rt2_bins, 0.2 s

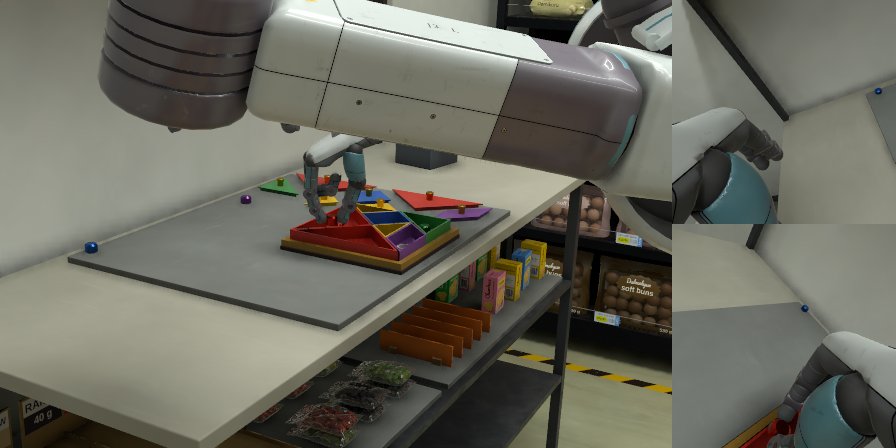R 537 -459 89, 1 0 -100, 99 15 1, 5, tips 21 40 153, 24 77 154, 9 55 88. L 597 -62 325, -1 0 -100, -100 0 1, 119, tips 22 14 152, 30 -130 154, 6 -130 154. Camera 280 1069 549, 15 -94 -30, -99 -17 2

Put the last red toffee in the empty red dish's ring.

0 110 122 121 127 128 130 247 128 128 128 128 128 128 128 128 128 128 128 128 128 128 128 0 128 128 128 128 128 128 128 128 128
